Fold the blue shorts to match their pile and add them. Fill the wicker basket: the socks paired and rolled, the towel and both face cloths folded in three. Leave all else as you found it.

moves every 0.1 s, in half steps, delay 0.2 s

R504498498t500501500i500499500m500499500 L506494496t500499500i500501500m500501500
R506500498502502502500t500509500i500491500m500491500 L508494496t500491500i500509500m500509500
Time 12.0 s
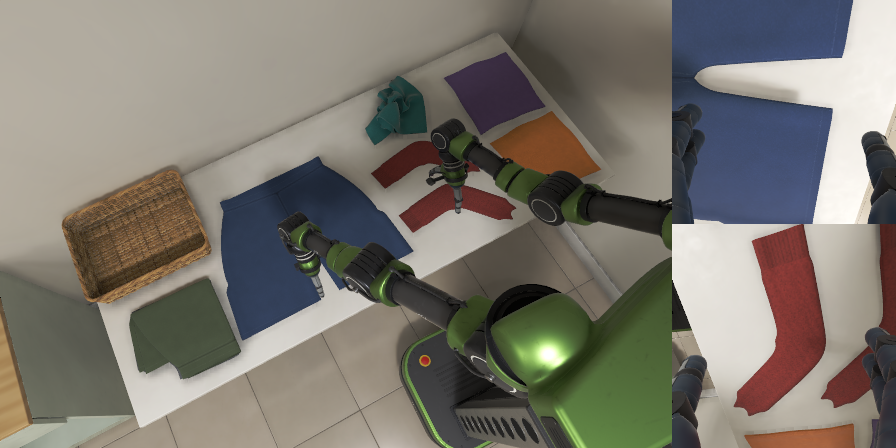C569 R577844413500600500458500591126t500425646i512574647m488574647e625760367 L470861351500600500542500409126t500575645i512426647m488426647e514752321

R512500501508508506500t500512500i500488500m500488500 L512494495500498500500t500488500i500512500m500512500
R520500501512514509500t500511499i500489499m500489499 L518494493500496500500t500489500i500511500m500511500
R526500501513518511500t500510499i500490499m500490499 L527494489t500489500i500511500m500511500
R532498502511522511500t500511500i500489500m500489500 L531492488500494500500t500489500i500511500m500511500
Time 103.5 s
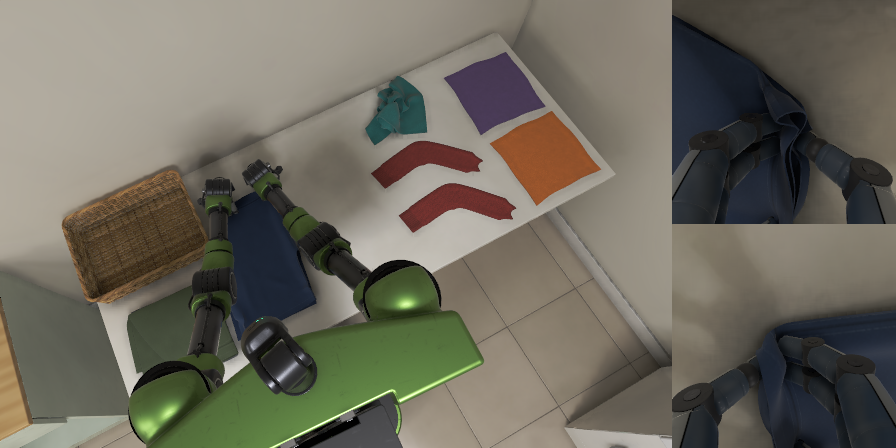C569 R426881429505599490541489410000t500486643i512504645m488503644e482801353 L397881416504599489459511591002t500512644i512493646m488492645e413799324

R504506496 L500506494
R504498496 L500498494
R504488496 L500488494
R506476494 L500476494
R506462492502500500500 L503460490
R507446488 L503446488504500500500
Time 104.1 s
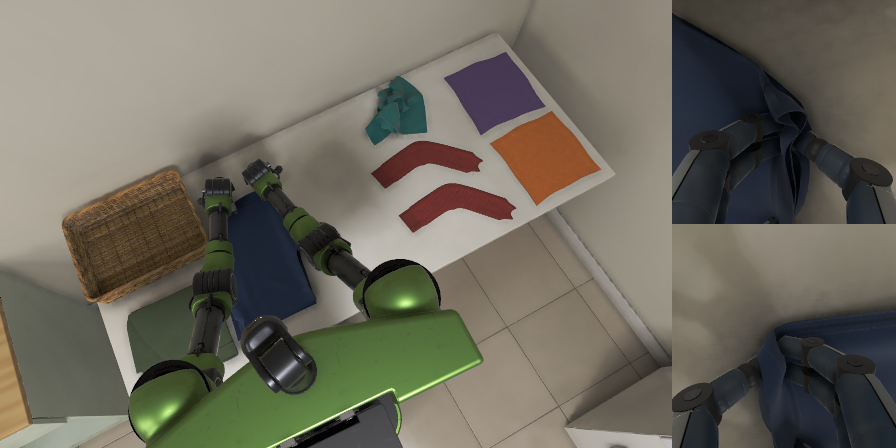C569 R426881429505599490541489410000t500486643i512504645m488503644e482803352 L397881416504599489459512591002t500512644i512493646m488493645e413800323

R509438484504500502500 L505438482504500502500
R511432479504500502500 L507434478504500502500
R513434475504500502500 L510432472504500502500
R514434471506500502500 L512432469506500502500
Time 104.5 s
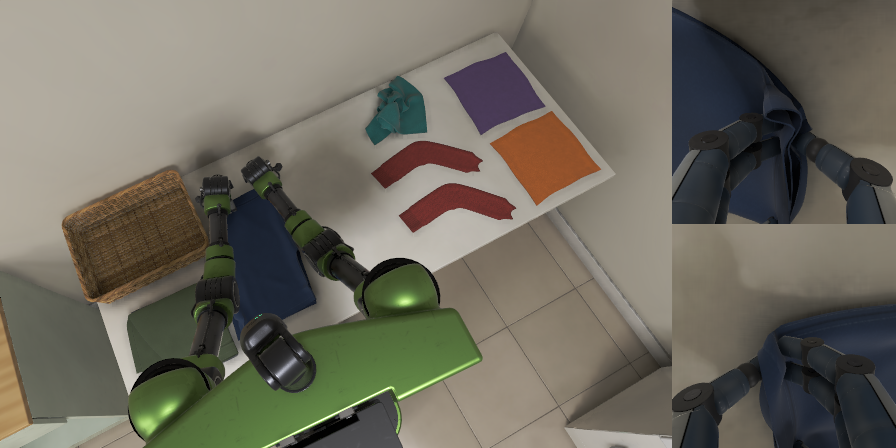C569 R427873428504600491541490409000t500486643i512503645m488503644e485807348 L397873415504599491459510591002t500512644i512493646m488494645e414805318

R516436467508500502500 L514434465508500504500
R518436461508500502500 L516436459508500504500
R521438455508500502500 L519438455508500504500
R523440451510500505500 L521438451510500505500
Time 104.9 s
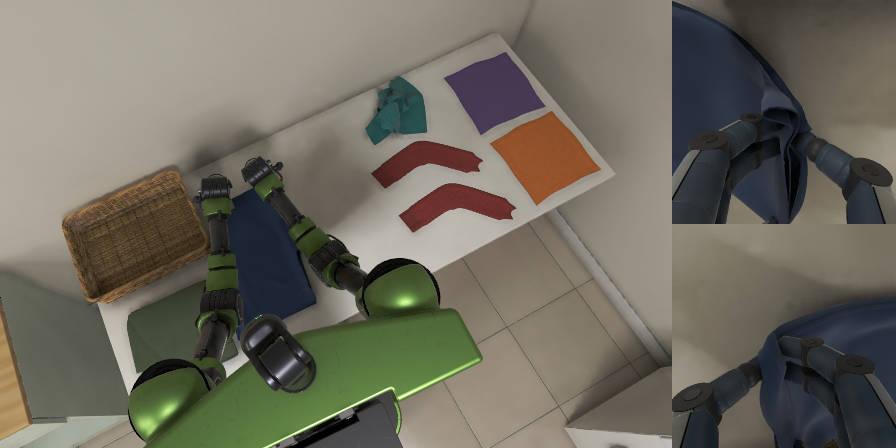C569 R429861423502600495541494409000t500486643i512503645m488503644e489813342 L399861410502600494459506591002t500512644i512493646m488494645e416812311

R525442447510500505500 L523442447510500505500
R527446443510500505500 L523444443510500505500
R529448440512500505500 L525448439510500505500
R529452438512500505500 L528452435512500507500
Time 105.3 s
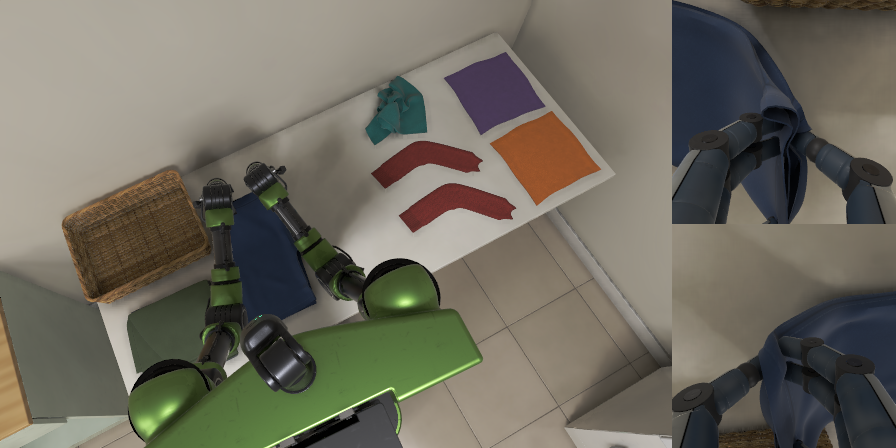C569 R432851415499600501542501409000t500486643i512503645m488503644e493819335 L403851402500600501459499591002t500512644i512493646m488494645e419818303

R532456436512500505500 L528456431512500507500
R532460432512500505500 L530458430512500507500
R532464430514500505500 L530462428512498507500
R532468430514502505500 L530468428514498505500
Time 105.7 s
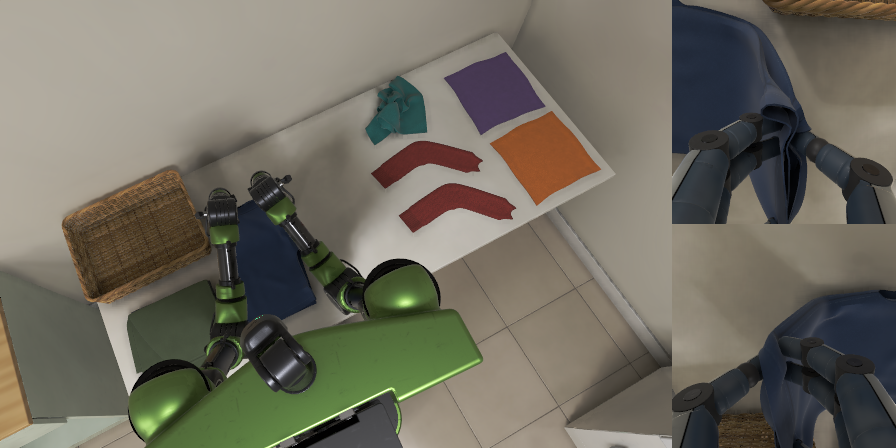C569 R437842405496600508541509409000t500486643i512503645m488503644e499824326 L408842392496600508459491591002t500512644i512493646m488494645e421823292

R532472434512502505500 L528472431512500505500
R527478439510500505500 L525478439510500505500
R523484451508500504500 L521484449508500504500
R518490463506500502500 L516490461506500504500
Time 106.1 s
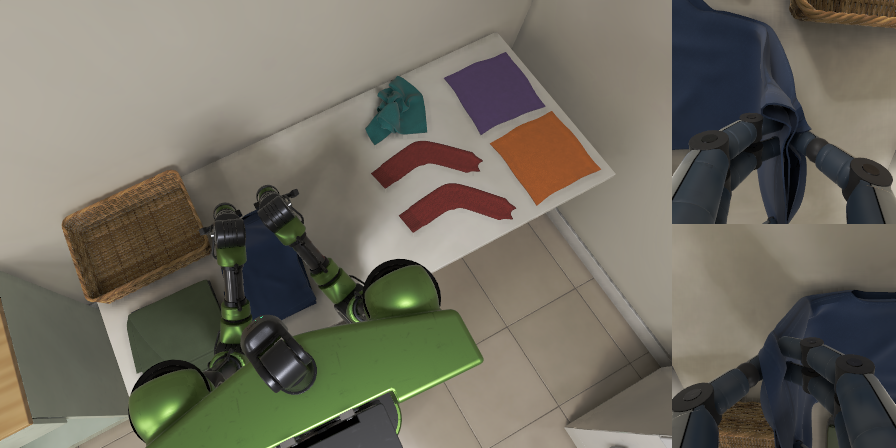C569 R443836393493598516541518410000t500486643i512503645m488503644e506829316 L413836380493598516459482590001t500512644i512493646m488494645e424828280

R513494475 L510492472504500502500
R507496486502500500500 L505496484
hold
hold
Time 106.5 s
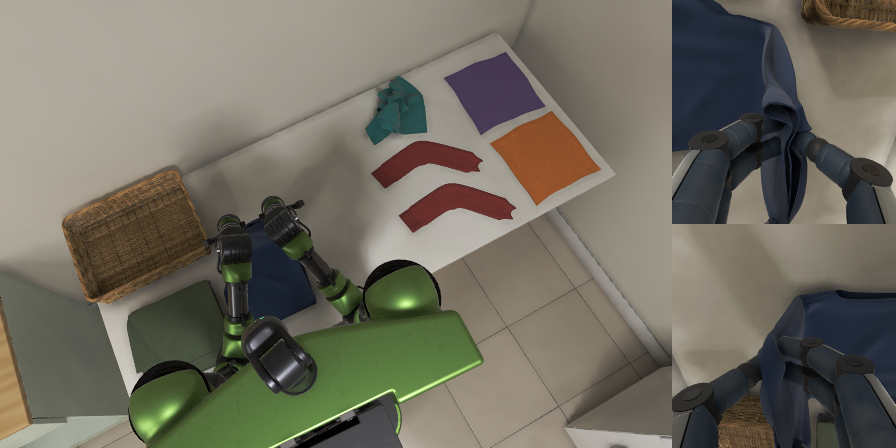C569 R446834386491597520540522411000t500486643i512503645m488503644e511830310 L416834373491597520460478589001t500512644i512493646m488494645e424830273

hold
hold
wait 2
B494500500
B480500500
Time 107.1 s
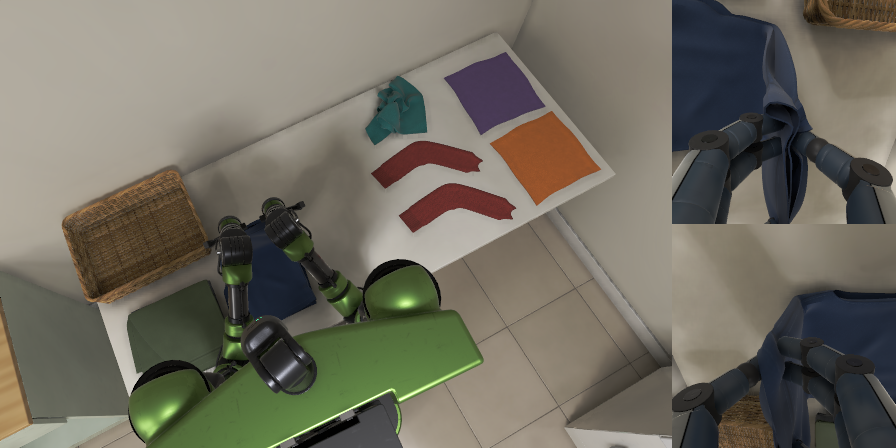C569 R446834385491597520540523411000t500486643i512503645m488503644e512831309 L416834372491597520460478589001t500512644i512493646m488494645e425830272

B465500500
B457500500
B459500500
B470500500
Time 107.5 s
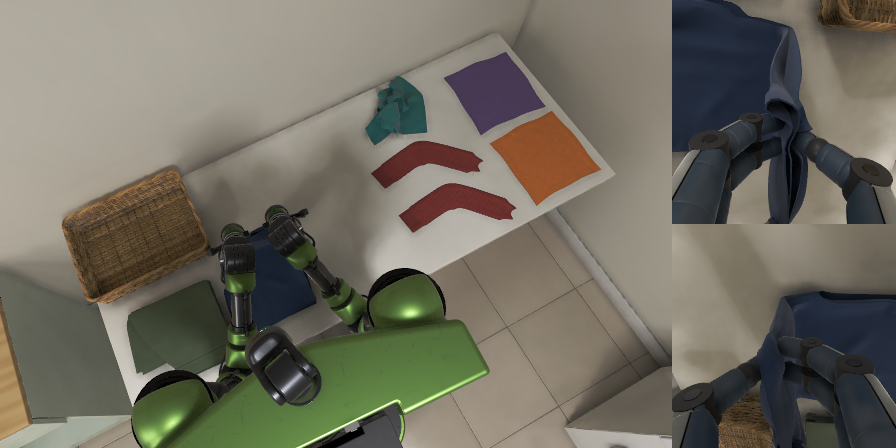C569 R450834377491598520540522411000t500486643i512503645m488503644e515831302 L420835364491598520460478589001t500512644i512493646m488494645e428830265

hold
hold
L491508518
hold
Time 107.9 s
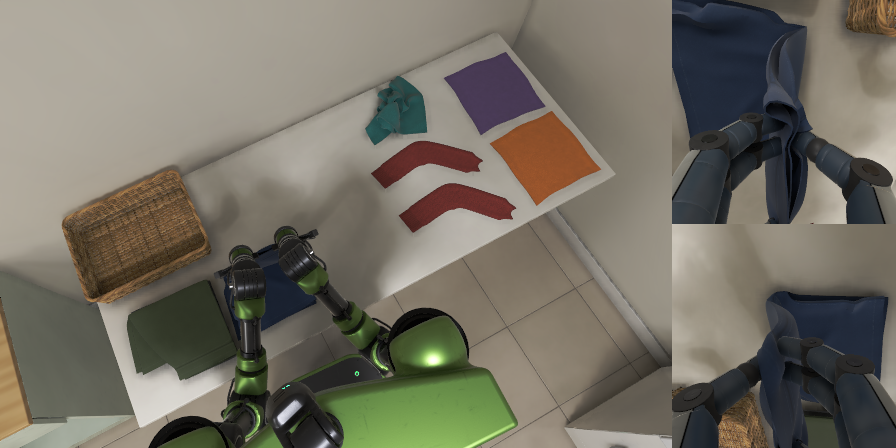C569 R455833364490597521540523412000t500486643i512503645m488503644e520831290 L426833351490597521460477589001t500512644i512493646m488494645e433830253

hold
hold
hold
hold
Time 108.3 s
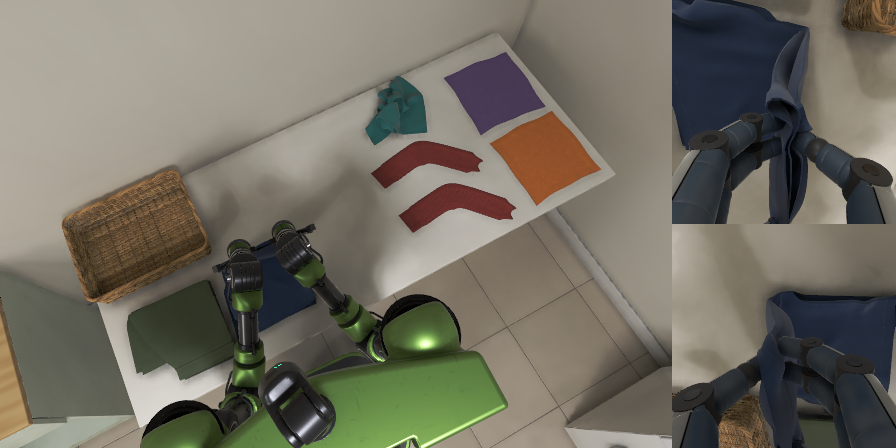C569 R454834367491597520540522411000t500486643i512503645m488503644e520831291 L424834354491598520460478589001t500512644i512493646m488494645e433830254

hold
hold
hold
hold
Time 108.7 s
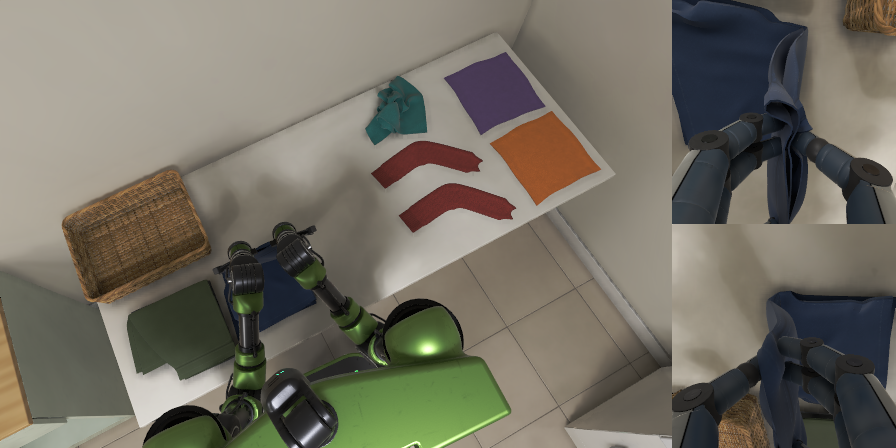C569 R454834367491597520540522411000t500486643i512503645m488503644e520831291 L425834354491598520460478589001t500512644i512493646m488494645e433830254

L502498496
hold
R500500498
R502500492502500502500 L502498492502500500500
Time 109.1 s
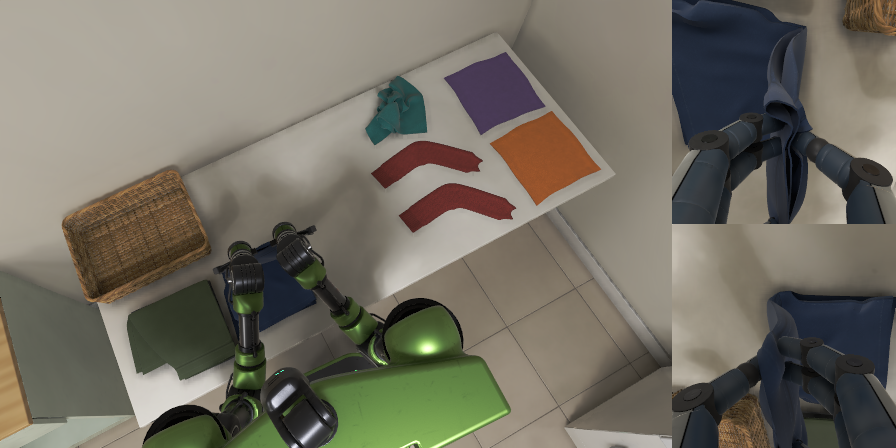C569 R454834367491597521540523411000t500486643i512503645m488503644e520831291 L425834354491597520460478589001t500512644i512493646m488494645e433830254

R509500480506500502500 L507498480506500502500
R518500465512500505500 L516500463512500505500
R525502449516500507500 L523504447516500507500
R530508436520500509500 L530508436522500509500
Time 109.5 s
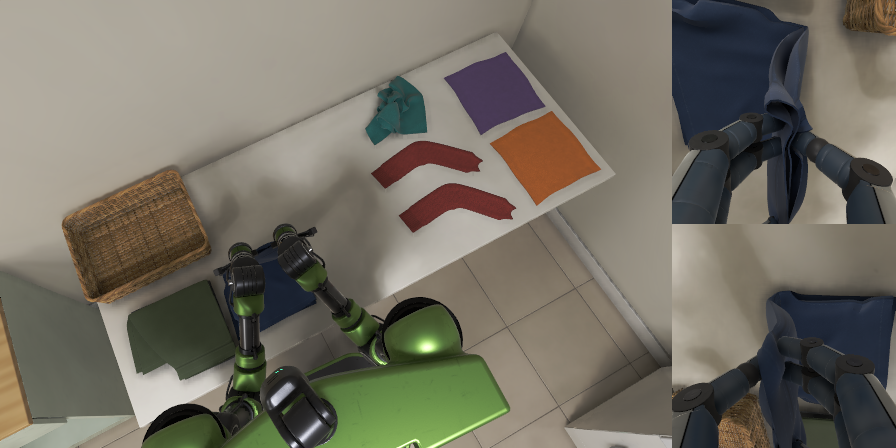C569 R455834365490597522540525412000t500486643i512503645m488503644e521831290 L425834352490597522460476588001t500512644i512493646m488494645e433830252

R534512428523502511500 L532512426523500511500i500524487
R536518424523500511500 L532516422523500511500
R536522424522500509500 L532520422522500509500
R536530426518500507500 L532530424518500507500
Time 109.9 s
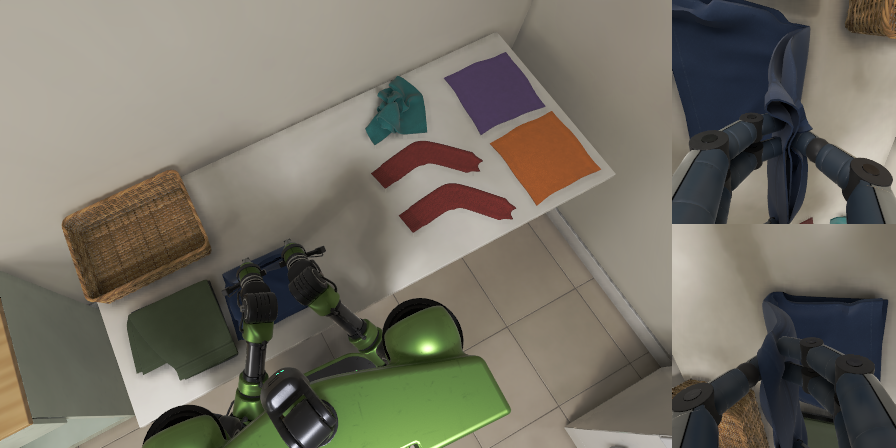C569 R460836354485593534538538415000t500486643i512503645m488502644e534832278 L430836341484593534462462584001t500512644i512493646m488495645e432832236

R534538428514500507500 L532538428514500507500
R532546432512500505500 L530546430512500505500
R532552436510500505500 L528552433510500505500
R529558440510500505500 L526558437510500505500
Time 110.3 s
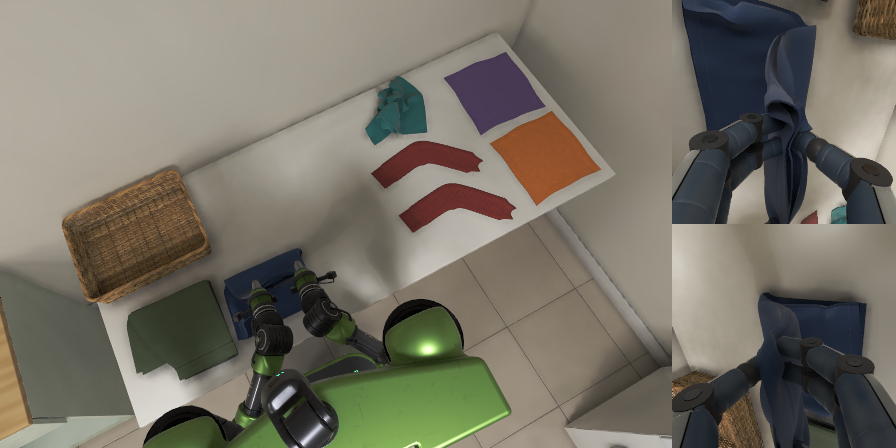C569 R466841342480588544536548420000t500486643i512503644m488502644e555829269 L436841328480588544464452580001t500512644i512493646m488495645e425830216

R527562441508500504500 L525564441508500504500
R525570447508500502500 L521570447508500504500
R523574455508502502500 L519574455506500502500m500520489
R518578465506502502500 L514578463504498502500
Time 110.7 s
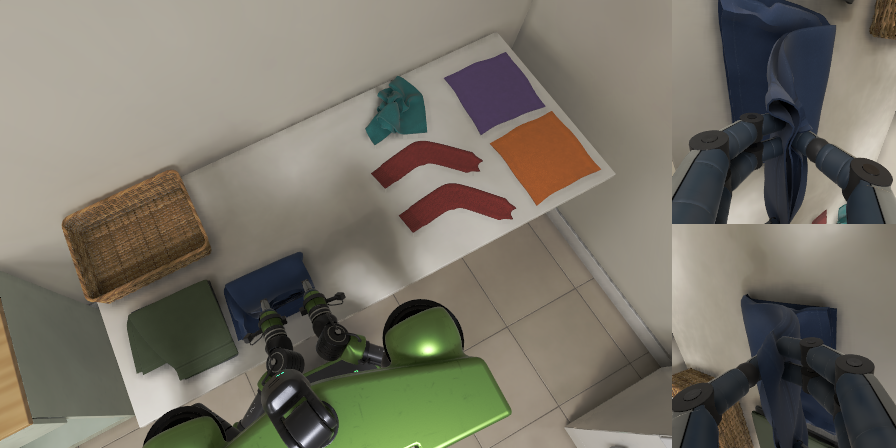C569 R471851331478584549535554423000t500486643i512503644m488502644e571823269 L441851318478584549466446577001t500512644i512494646m488495645e413826206

R514580471 L512580469502498502500
R511576479502500502500 L507576476502498502500
R509570484 L505570482
R507558490 L503556488502500500500
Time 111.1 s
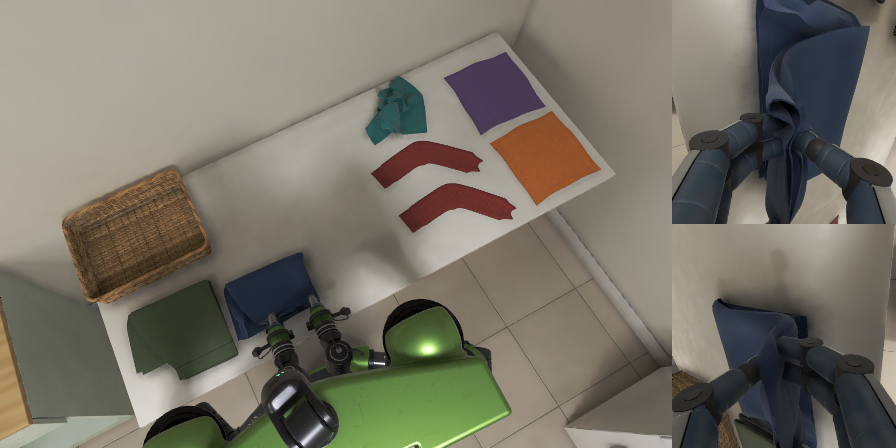C569 R473864325477582552534557425000t500486643i512502644m488502644e578820276 L444864311477582552467443575001t500512644i512494646m488495645e406824205

R504544494 L500544492
R502528498 L498528496
hold
hold
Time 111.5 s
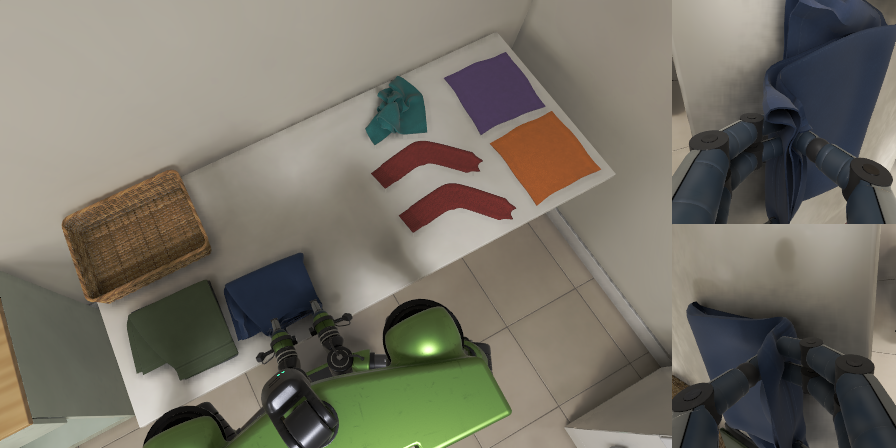C569 R474874323476582552534557425000t500486643i512502644m488502644e578820279 L445874310477581553467442575001t500512644i512494646m488495645e404823207

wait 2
Rt500519490i500489494m500490494 Lt500480488i500515492m500512493
Rt500498499i500512501m500512501 Lt500502498i500492499m500490500
Rt500479502i500526502m500526503 Lt500522501i500474501m500473502
Rt500474503i500532502m500533503 Lt500527502i500471502m500470502
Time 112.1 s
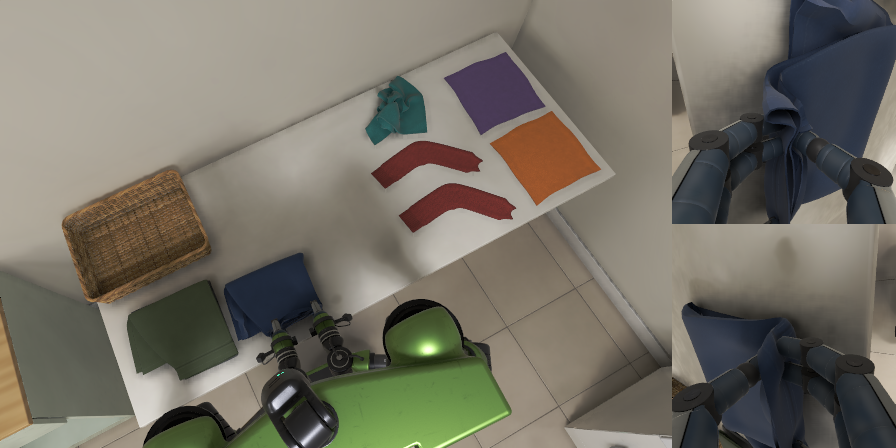C569 R474875323476582552534557425000t500486643i512503644m488503644e578820278 L445875310477582553467442575002t500513644i512493645m488495645e404823207

Rt500477502i500527501m500527501 Lt500524502i500474501m500474501
Rt500490500i500515500m500515500 Lt500510500i500487500m500487500
Rt500498500i500506500m500505500 Li500495500m500495500
Rm500501500
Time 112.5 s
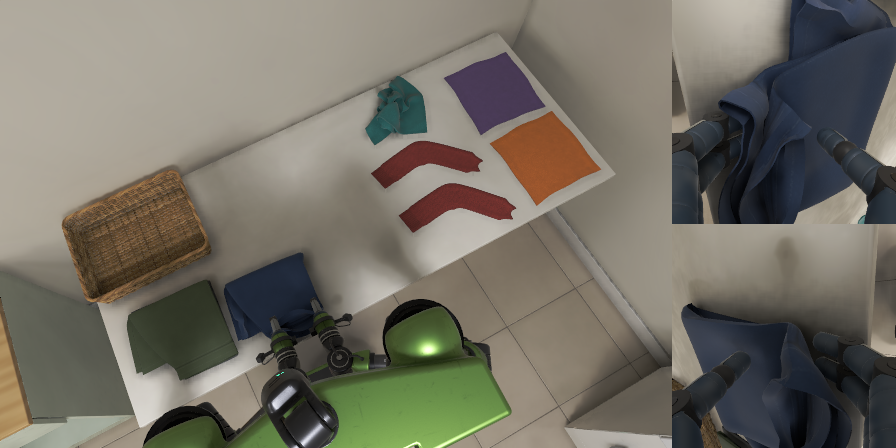C569 R474875323476582552534557425057t500461646i512535647m488535647e578820278 L444875309477582553467442575057t500538646i512464647m488464647e404823207

Lm500501500
R500500498502500500500 Li500501500
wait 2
R500498498 L502500498
R502498494 L504500494
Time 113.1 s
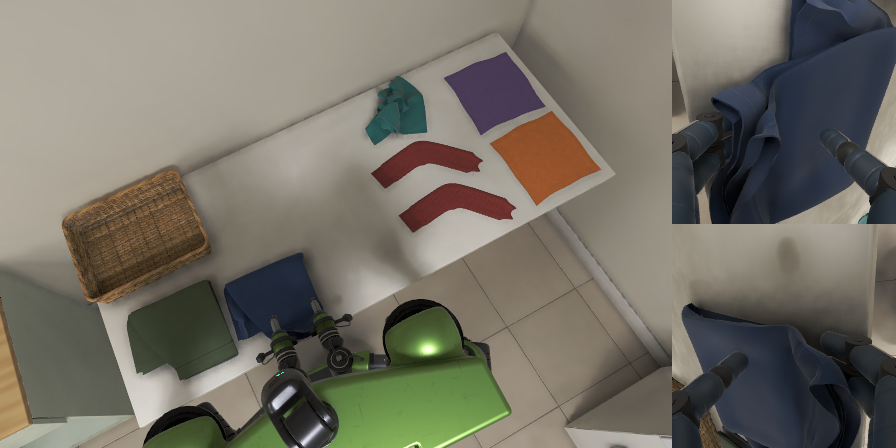C569 R474875323476582553534558426060t500461646i512538647m488538647e577821279 L444875310476582553467442575060t500539645i512462647m488462647e404823207

R505498490 L505500490
R507500486 L505498486
R509498482 L507496482
R509496478 L509496478
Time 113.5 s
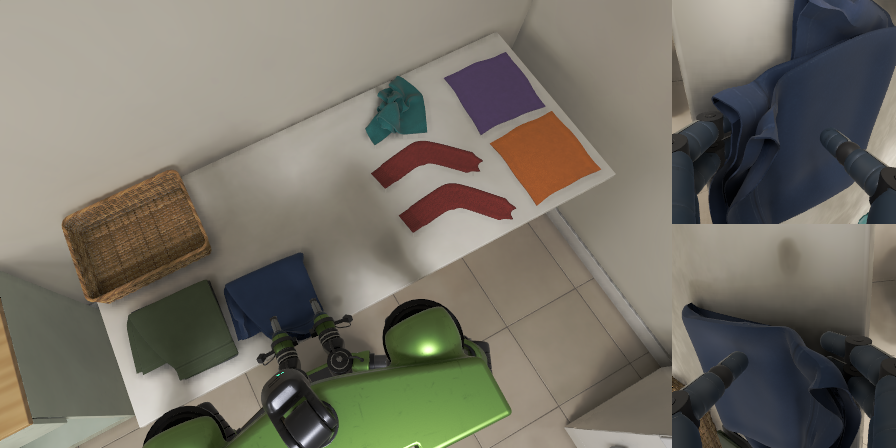C569 R475875322476582553533558426060t500461646i512538647m488538647e578820280 L445875309476582553467442575060t500539645i512462647m488462647e403823207

R509494474 L511496475
R512494473 L512494473
R512492473 L514492473
R511490475 L511490475
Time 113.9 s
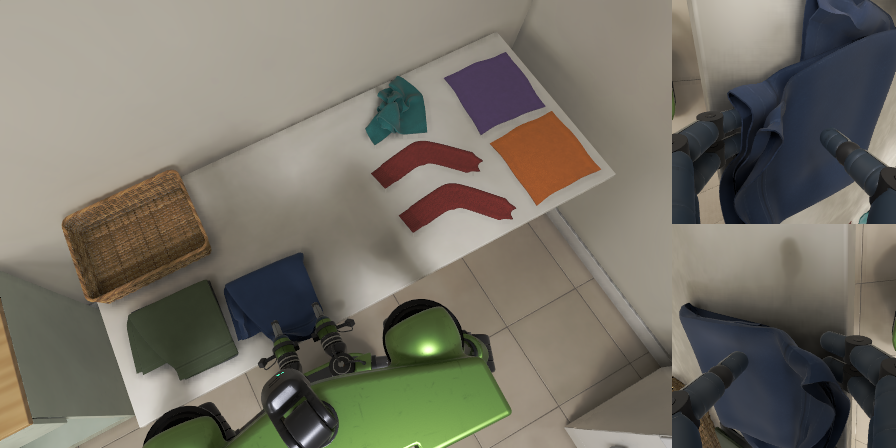C569 R476874319476581553533558426060t500461646i512538647m488538647e579820284 L446874305476582553467442574060t500539645i512462647m488462647e400823209

R509488480498500500500 L509488480498500500500
R507488486496500498500 L507486486
R502486492494500496500 L504484492494500498500
R500482496492500496500 L502482496490500495500
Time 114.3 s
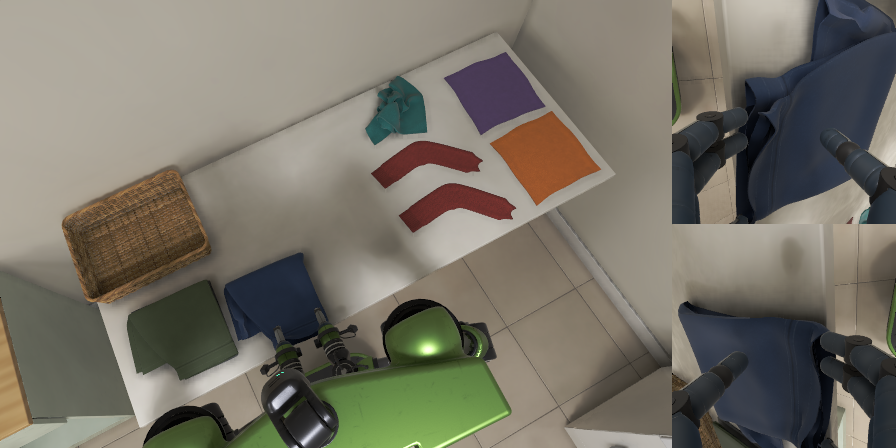C569 R478873314476582553533558426060t500461646i512538647m488538647e579819290 L448873301477582553467442575060t500539645i512462647m488462647e396822212

R500480500490500495500 L500480500488500495500
R500476500488500495500 L500478500488500495500
R500474502488500495500 L498474502488500495500
R498472502488500495500 L500472502488500493500
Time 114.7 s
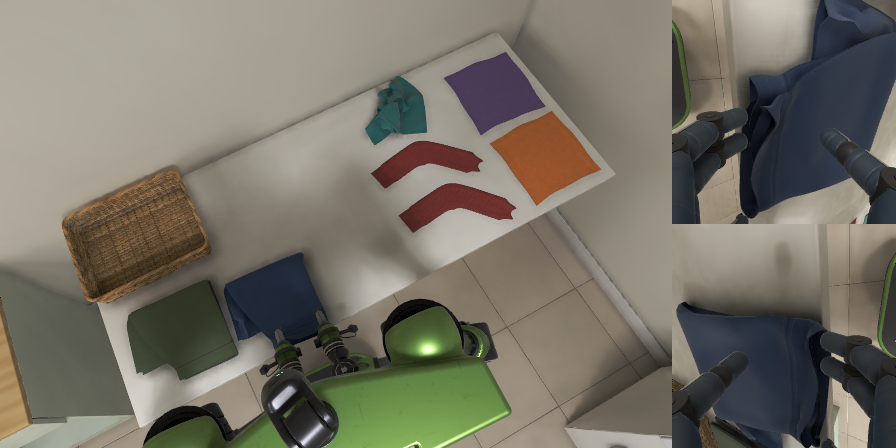C569 R479870313478584549535554423060t500461646i512538647m488538647e580818289 L449870300478585549466447577060t500539645i512462647m488462647e397822211

R498472502488500495500 L498472502490500493500
R498474502490500495500 L500476502492500496500
R500480502492500496500 L498480502492500498500
R500484500 L500484502
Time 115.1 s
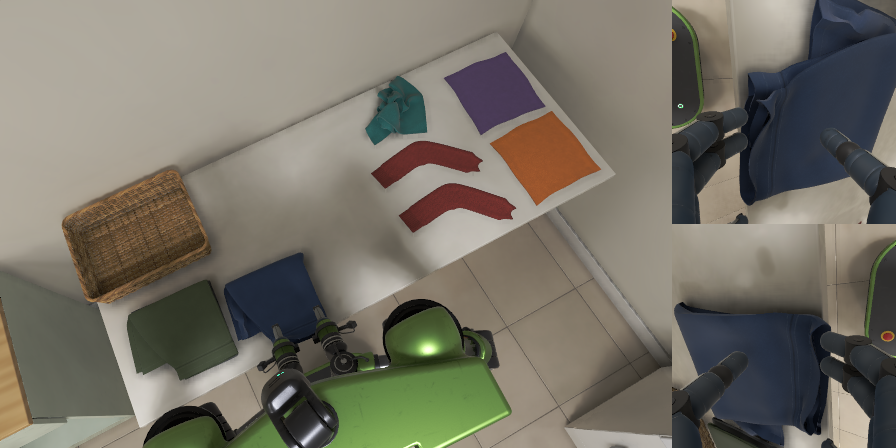C569 R478865314481589542536547419060t500461646i512538647m488538647e581818285 L449865300481589542464454581060t500539645i512462647m488462647e399822208

R500490500
R500496500498500500500 L500496500498500500500
hold
hold
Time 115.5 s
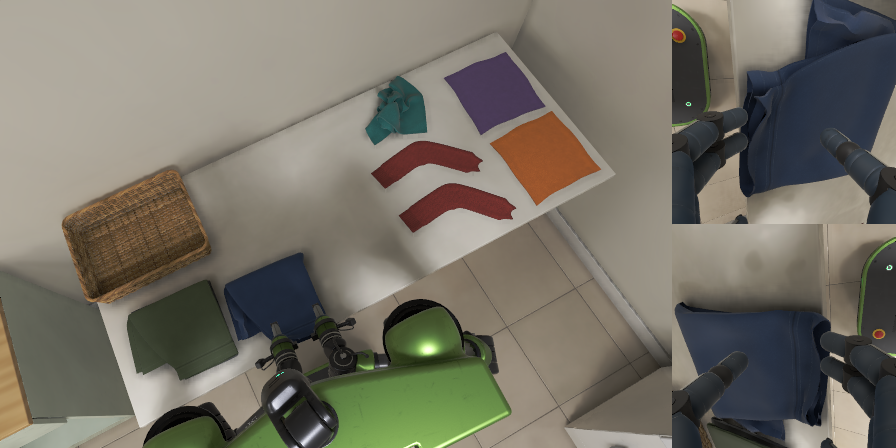C569 R478862314482590539537543418060t500461646i512538647m488538647e581819283 L449863301482590539463457582060t500539645i512462647m488462647e400822207

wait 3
R500500500
R498502500
hold
R500500500
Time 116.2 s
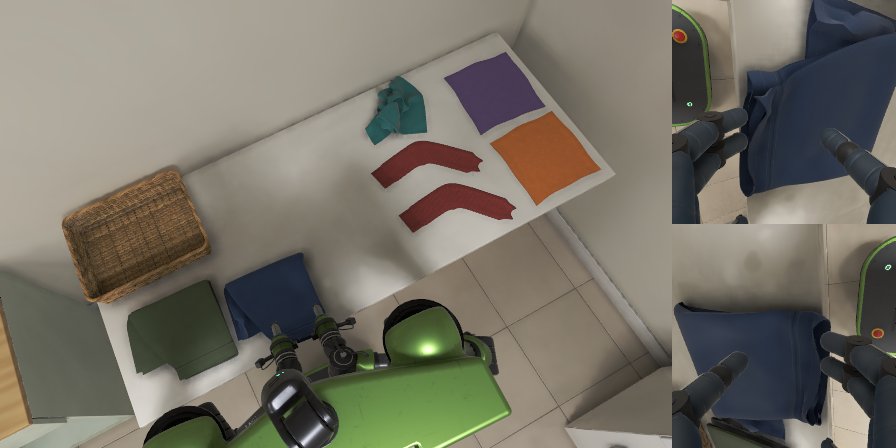C569 R478863314482591538537542417060t500461646i512538647m488538647e581819282 L448862301482591539463458583060t500539645i512462647m488462647e401822207

hold
hold
R493496512496500498500 L487496509498500498500
R484492529492500496500 L475492523492500496500
R473488553486500493500 L456490542486500493500
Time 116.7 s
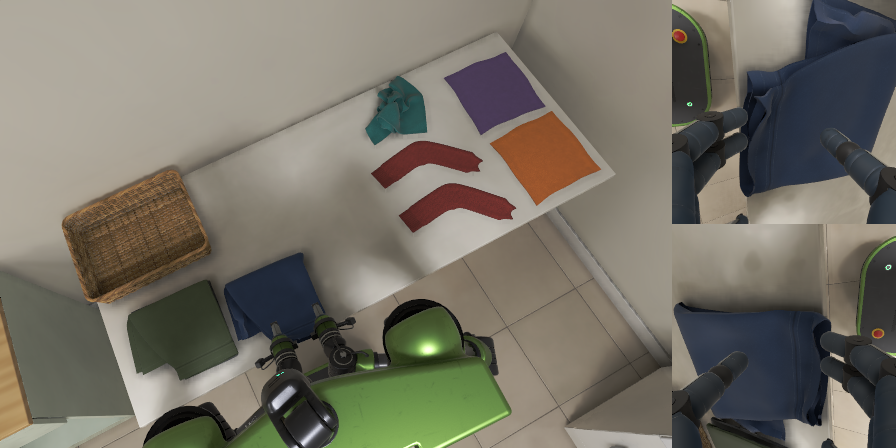C569 R478863314483591538537542417060t500461646i512538647m488538647e581819282 L448862301482591539463458583060t500539645i512462647m488462647e401822207

R464486570482500491500 L441488557480500491500
R457486586478500491500 L430486570479500489500
R453488594476500491500 L423488580479500489500
R453492598476500491500 L423492584479500489500
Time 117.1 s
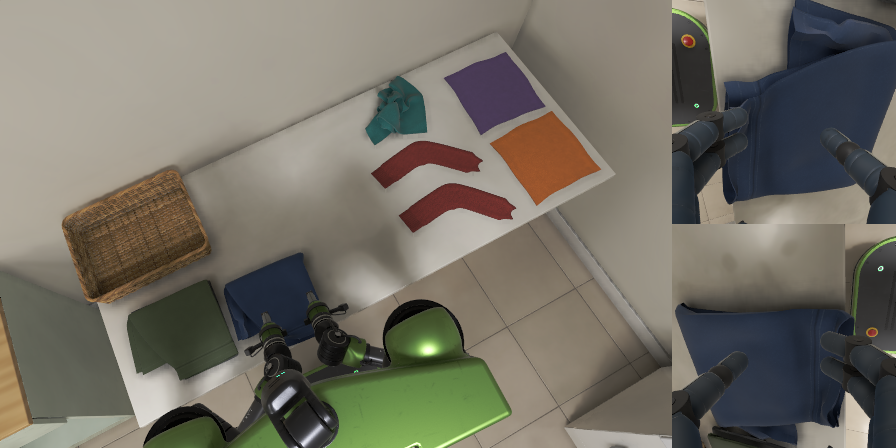C569 R473861323487595530539533414060t500461646i512538647m488538647e573823271 L440861308486595529461468586060t500539645i512462647m488462647e411824202

R453494598477500489500 L423496586477500489500
R453500598475500489500 L427498584477500489500
R453504596475500489500 L431502584474500491500
R455512594475500489500 L433510584474500491500
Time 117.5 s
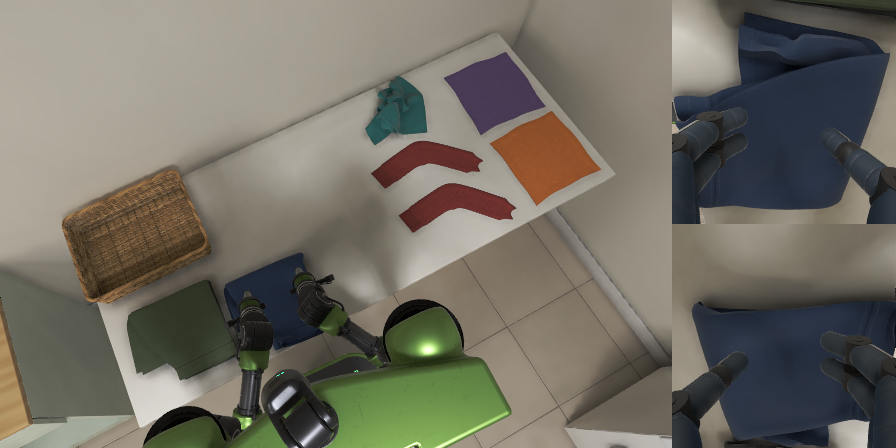C569 R465860340493599515540517410060t500461646i512538647m488538647e549830270 L427860323494599515459484590060t500539645i512462647m488462647e428829213

R457518592477500489500 L435520585475500489500
R459526588477500489500 L439526583477500489500
R459528582478500491500 L446530577478500491500
R468526566482500493500 L456526564482500493500
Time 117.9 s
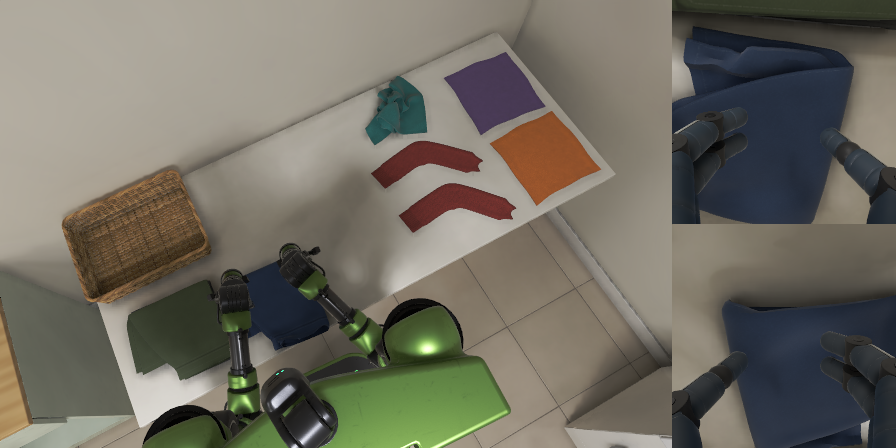C569 R457863357501600499541499409060t500461646i512538647m488538647e528832284 L415863338501600499459501591060t500539645i512462647m488462647e431832237

R477520547488500495500 L469520546486500495500
R489512523494500496500 L483510525
R496504508
R500498500500500500500 L500500498500500500500
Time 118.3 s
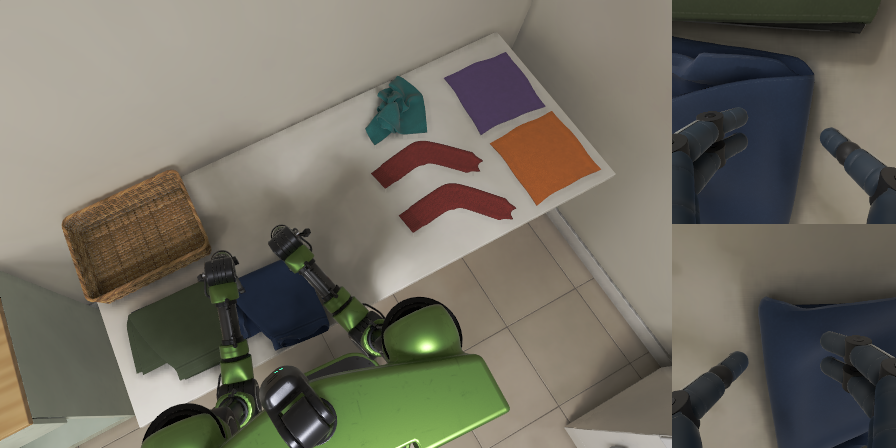C569 R452868368505599488541487410060t500461646i512538647m488538647e515829297 L408868349506599488459514590060t500539645i512462647m488462647e428830255

hold
hold
R502506498 L500506498
R504516496 L500514496
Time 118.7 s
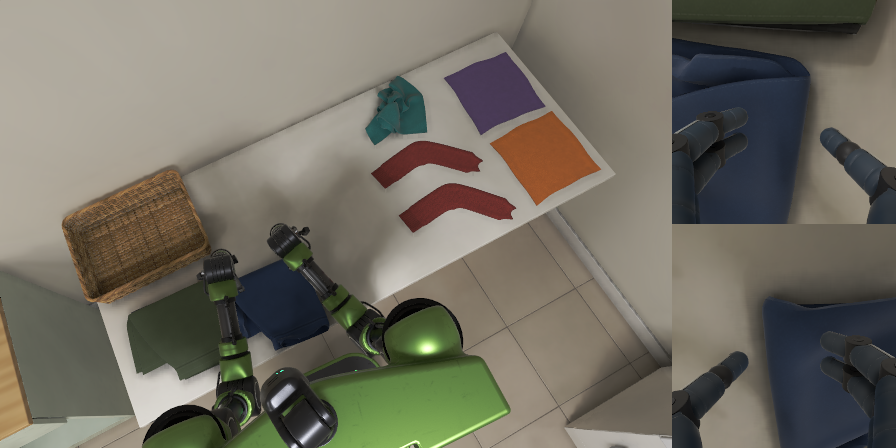C569 R451868369506599488541486410060t500461646i512538647m488538647e514828299 L407868349506599487459514590060t500539645i512462647m488462647e427829257

R506526494 L501524490
R508530492 L499530488
R506534492 L501534490
R504536494 L500536492
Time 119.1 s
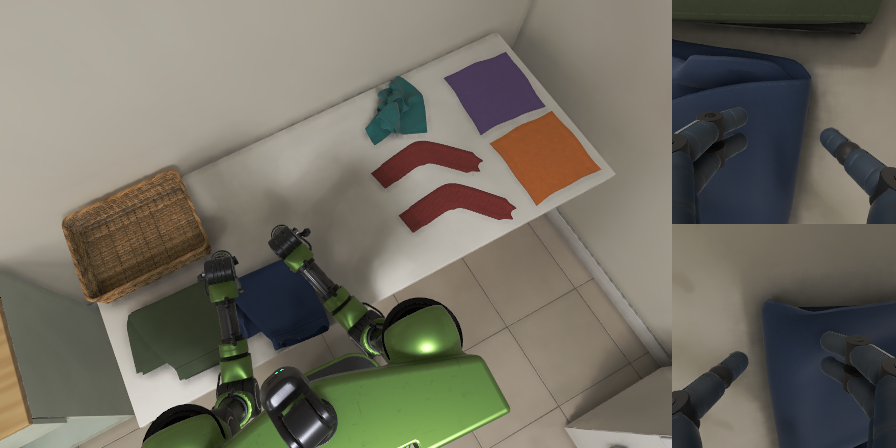C569 R452871368506599487541486410060t500461646i512538647m488538647e515828298 L407871348506599487459514590060t500539645i512462647m488462647e427829256

R502538494 L502538494
R502536496 L502538496
R502532496 L502532496
R502524498 L502524498
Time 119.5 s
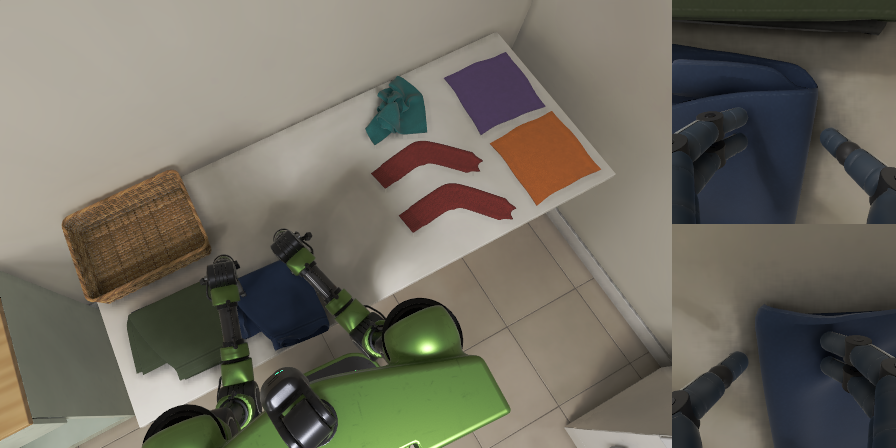C569 R452878368506599487540486410060t500461646i512538647m488538647e516829297 L407878347506599487459514590060t500539645i512462647m488462647e428830254

R502514498 L500514498
R502508498
Ri500499500 Lt500501501
Rt500499500
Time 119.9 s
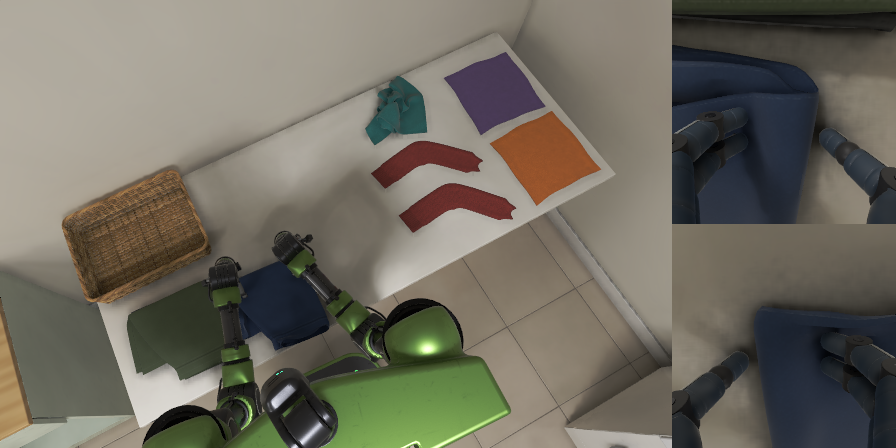C569 R453881367506599488541487410059t500462645i512538647m488538647e516829296 L407881347506599488459513590059t500538645i512462647m488462647e428830254

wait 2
R502506496t500505500i500495500m500495500 L502506494t500495501i500505500m500505500
R504506494 L502506492t500495500
R504506492i500495500m500495500 L505506490t500495500i500505500m500505500
R505506490t500505501i500495500m500495500 L505506490t500495500i500505500m500505500
R505506490t500505501i500495500m500495500 L505506490t500495500i500505500m500505500
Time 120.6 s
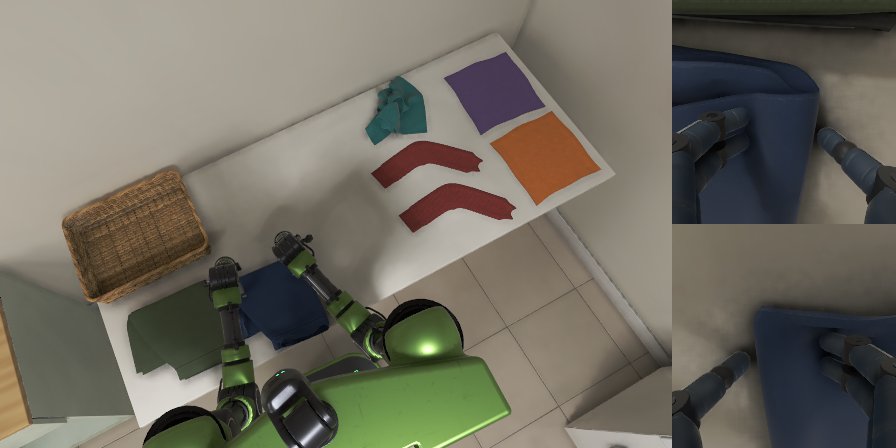C569 R453881367505599488541487410055t500464645i512537647m488536647e517829296 L407881347505599488459513590054t500536646i512464647m488464647e428830253

R505506490i500495500m500495500 L505506490t500495500i500505500m500505500
R504506492t500505500i500495500m500495500 L505506490t500495500i500506500m500505500
R504506492t500506500i500495500m500494500 L505506490t500495500i500506500m500505500
R504506492i500495500 L503506490t500495500i500506500m500505500
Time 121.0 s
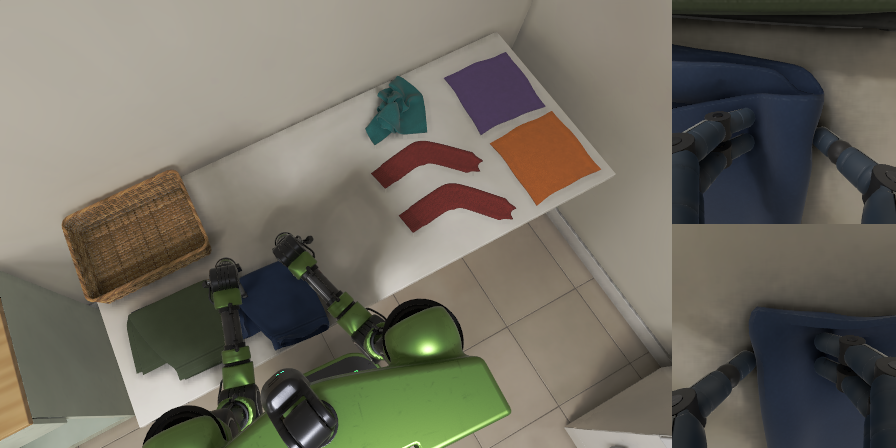C569 R453881366505599488541487410047t500468646i512533647m488532647e517829295 L408881346505599488459513590046t500531645i512468647m488468647e428830252

R504506492t500506500i500495500m500494500 L502506492t500495500i500506500m500505500
R504506492t500506500i500495500m500494500 L502504492t500495500i500506500m500505500
R504506492t500506500i500495500m500494500 L502504492t500495500i500506500m500505500
R504506492t500506500i500495500m500494500 L502504492t500495500i500506500m500505500
